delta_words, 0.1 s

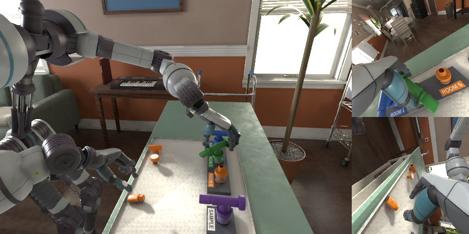R -168 493 546, 64 77 -9, 15 0 99, 25, tips 21 27 153, 22 89 155, 9 54 92. L 165 482 727, 2 100 1, -100 2 8, 83, tips 22 -13 154, 29 -110 157, 6 -121 154. Base. Camera 592, -1 43 90, 100 3 0

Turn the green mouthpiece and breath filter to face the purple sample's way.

R right 0 close 1t500500500i500500500m499500500 L right 0 tipaway 0 close 22t500498500i501503499m500507501 B500500500
